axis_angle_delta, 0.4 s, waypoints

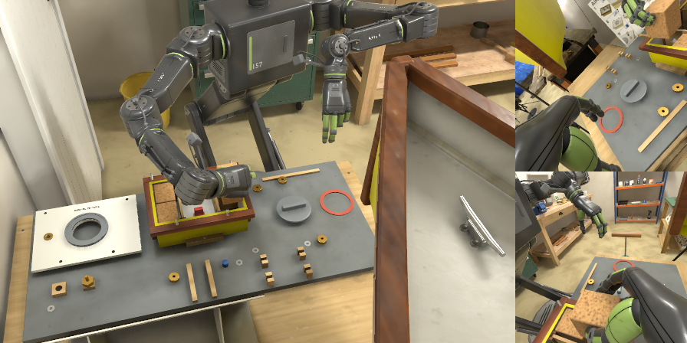R 434 -313 195, -64 18 -74, 27 96 0, 48, tips 15 14 124, 23 76 126, 7 77 126, -10 43 56, -22 42 51. L 388 15 190, 1 0 -100, -87 49 -1, 78, tips 15 0 125, 24 -93 126, 7 -93 125, -10 -40 66, -21 -39 60. Base. Camera 1244 -702 1095, -62 36 -70, 49 87 1

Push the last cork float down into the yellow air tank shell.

right position: -0.1 0.1 -1.1; rotation: -0.61 -0.25 -0.76 0.7; gripper: 3.3; thumb: 0.1 2.0 -0.3; index: -0.1 -0.9 -0.1; middle: 0.0 -1.1 -0.2; ring: 0.0 0.0 0.0; little: 0.0 0.0 0.0
left position: 0.0 0.0 0.0; gripper: 7.8; thumb: 0.0 0.0 0.0; index: 0.0 0.0 0.0; middle: 0.0 0.0 0.0; ring: 0.0 0.0 0.0; little: 0.0 0.0 0.0
base: 0.0 0.0 0.0
